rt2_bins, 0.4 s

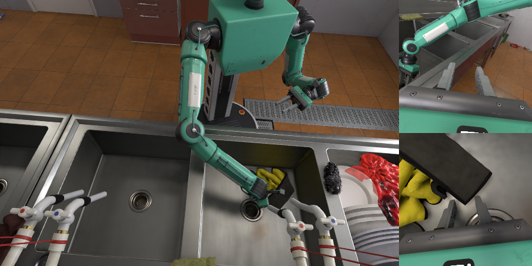R 674 -63 17, 12 43 -90, 96 -26 0, 36. L 366 75 332, 12 -97 -22, -99 -12 1, 40. Camera 875 -512 1089, -52 20 -83, 30 95 4

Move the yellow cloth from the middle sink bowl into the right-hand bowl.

0 128 128 127 128 128 128 171 128 128 128 128 128 128 163
